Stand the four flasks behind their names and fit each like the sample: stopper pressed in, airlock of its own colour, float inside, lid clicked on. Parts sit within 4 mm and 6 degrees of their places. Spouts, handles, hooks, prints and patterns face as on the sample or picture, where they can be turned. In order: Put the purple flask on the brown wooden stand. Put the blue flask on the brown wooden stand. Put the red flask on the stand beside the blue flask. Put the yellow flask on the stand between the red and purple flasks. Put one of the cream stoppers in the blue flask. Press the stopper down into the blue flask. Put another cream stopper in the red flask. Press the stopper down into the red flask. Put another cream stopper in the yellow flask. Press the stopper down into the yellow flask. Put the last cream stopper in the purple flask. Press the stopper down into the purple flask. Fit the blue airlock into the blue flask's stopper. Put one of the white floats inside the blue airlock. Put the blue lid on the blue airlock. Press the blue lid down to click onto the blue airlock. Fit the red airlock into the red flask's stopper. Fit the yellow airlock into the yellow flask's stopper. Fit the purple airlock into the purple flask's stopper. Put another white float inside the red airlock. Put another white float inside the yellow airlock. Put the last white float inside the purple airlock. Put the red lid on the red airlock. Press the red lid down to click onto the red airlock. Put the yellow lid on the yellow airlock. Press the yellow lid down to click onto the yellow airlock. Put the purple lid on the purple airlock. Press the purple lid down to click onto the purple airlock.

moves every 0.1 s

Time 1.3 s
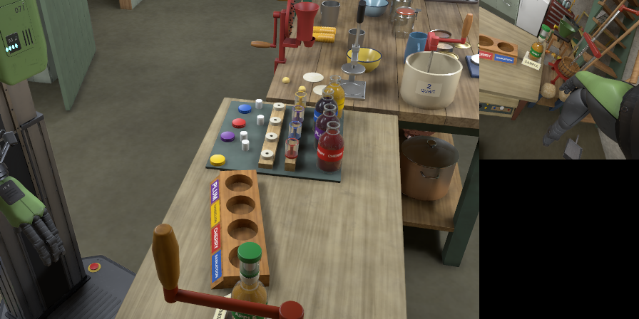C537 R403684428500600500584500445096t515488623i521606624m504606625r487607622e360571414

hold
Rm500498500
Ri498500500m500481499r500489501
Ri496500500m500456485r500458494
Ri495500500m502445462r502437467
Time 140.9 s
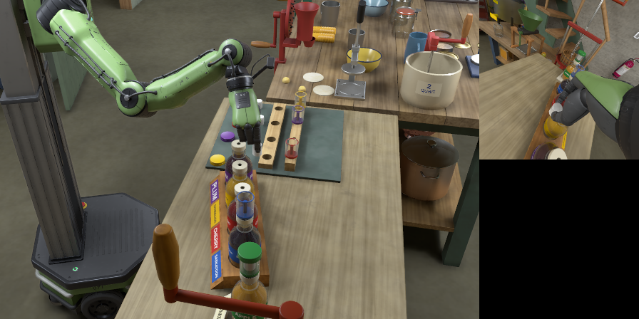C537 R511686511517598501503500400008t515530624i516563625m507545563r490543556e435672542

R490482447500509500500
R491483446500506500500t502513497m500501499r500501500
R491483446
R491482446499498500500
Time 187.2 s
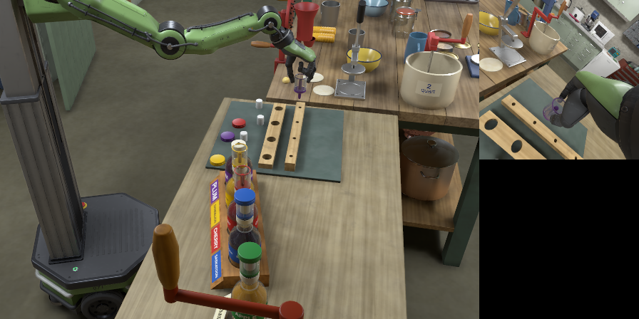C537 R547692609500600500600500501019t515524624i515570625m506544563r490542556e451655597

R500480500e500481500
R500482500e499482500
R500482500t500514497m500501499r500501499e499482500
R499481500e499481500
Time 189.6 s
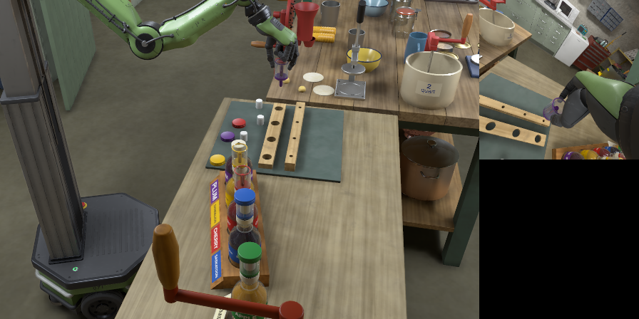C537 R528666577500600500593500463019t515524624i515570625m506545562r490543555e439647578

R474506457500518500500
R475505459500518501500
R476505461500518501500
R477504463500518500500
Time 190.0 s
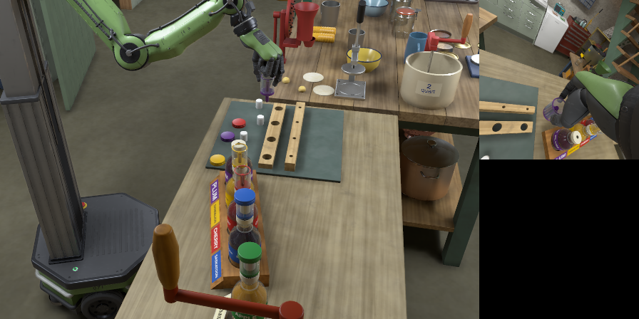C537 R518669560500600500580500440019t515524624i515570625m506545562r490543555e431650566

R478504465500518500500
R479504466500518501500
R480504468500518501500
R481504469500518500500
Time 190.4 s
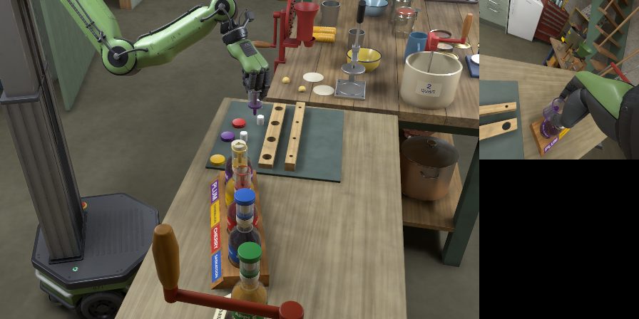C537 R510670548500600500564500423019t515524624i515570625m506545562r490543555e426650557

R482503471499518500500
R483503472500517501500
R483503473500518501500
R484504475500518500500
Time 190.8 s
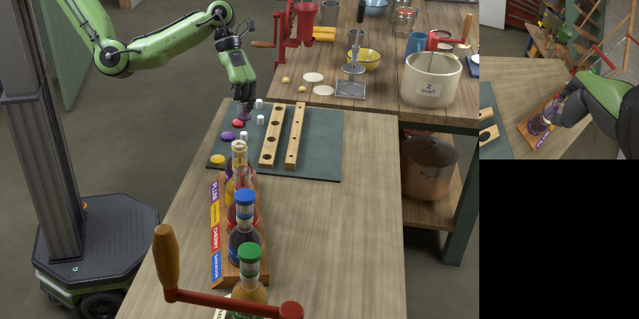C537 R502672535500600500538500407019t515524624i515570625m506545562r490543555e423648550

R487510480500514500500
R491514485500509500500
R494512492
R498505497
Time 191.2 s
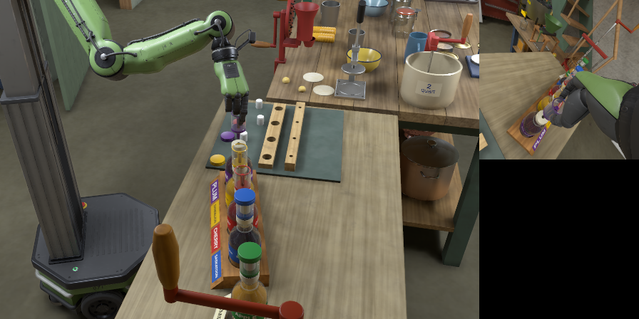C537 R499677529500600500527500404019t515524624i515570625m506545562r490543555e420647548

R499501500
R500500501
hold
R500500500
hold
R500500500500500500500
hold
R500504500500499500500
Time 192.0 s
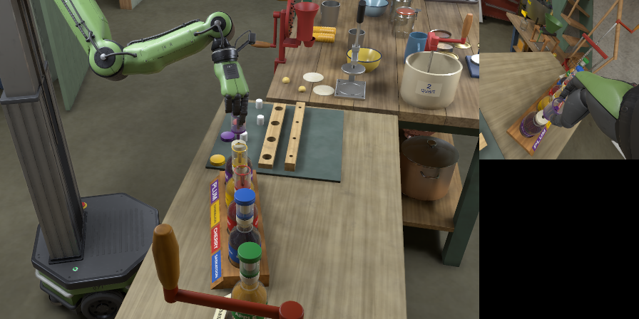C537 R499677529500600500527500404019t515524624i515570625m506545562r490543555e420648548

R500508500500498500500
R500509500500498500500
R500507500500498500500
R500506501
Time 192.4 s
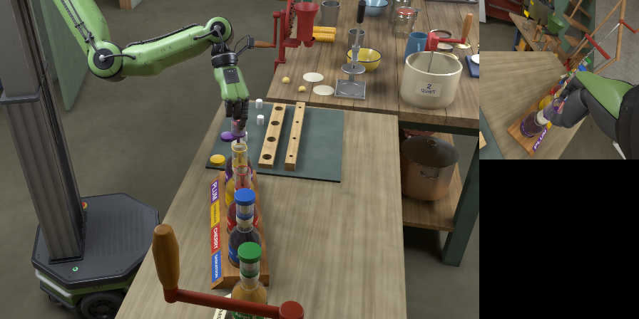C537 R499681529500600500530500405019t515524624i515570625m506545562r490543555e419649548

R500505501500499500500
hold
hold
hold
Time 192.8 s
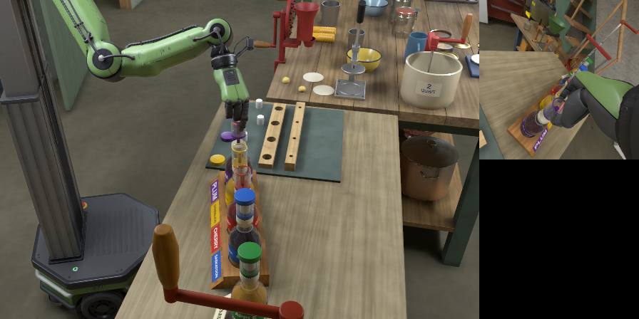C537 R499681529500600500531500405019t515524624i515570625m506545562r490543555e419649548

R500503500t502525492i504475492m500499501r500500501
R500505501500499500500t504539483i506462483m500499502
R499509502500498500500t505544479i507457479m500500501
R499513502500497501500t506544479i507456478
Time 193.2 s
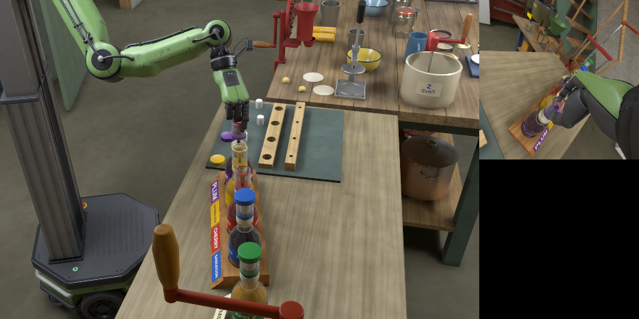C537 R499683530500600499533499406016t513527623i517571625m506545564r490543556e418649548

R499516502500497501500i506455477m500500499
R499519501501497501500t508540481m500500499r500500499
R499521500501497501500i508452476
R499522499
